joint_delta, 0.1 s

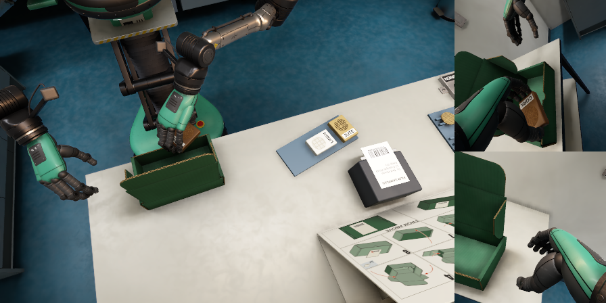R joints 62 64 -57 116 53 -53 63, 554 -170 975, 14 39 -91, 99 -5 13, 63, tips 15 8 124, 21 86 125, 4 85 126, -13 86 121, -28 89 109. L joints 69 43 -59 111 67 -70 0, 501 60 967, 10 8 -99, -53 85 1, 70, tips 15 -5 124, 21 -90 125, 4 -90 126, -12 -89 122, -28 -88 109. Torso joints 251. Base. Camera 844 94 1565, -39 10 -92, 29 96 -2

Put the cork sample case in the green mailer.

R500500500499501500499499t500500501i500500500m500500500r500500500l500499500 L521409485378535516383485t501487500i500506500m500505500r499501500l500500500 B500500500
